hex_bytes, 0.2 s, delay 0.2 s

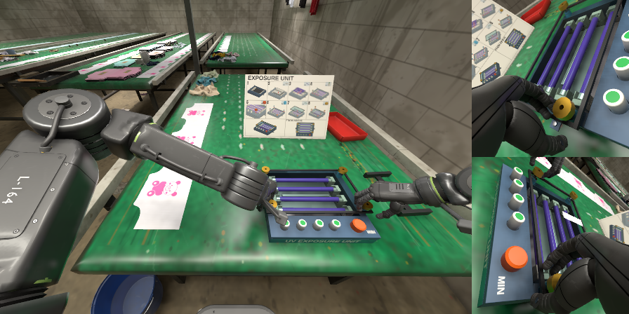R 369 400 223, 1 100 0, -82 0 58, 32, tips 14 16 105, 20 60 105, 5 61 105, -8 34 55, -18 33 50. L 82 402 247, 1 100 0, -57 0 -82, 29, tips 11 -19 104, 20 -61 105, 5 -60 105, -8 -34 56, -18 -33 50. Base. Head 0 42. Camera 475, 0 67 74, 100 0 0

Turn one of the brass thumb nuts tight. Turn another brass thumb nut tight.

77C8B2807800800800A138008008008008008008027F380A800800800800800800884741801800800800A3A8008008007FF80C7FD800800800800800800800800800800800800800800
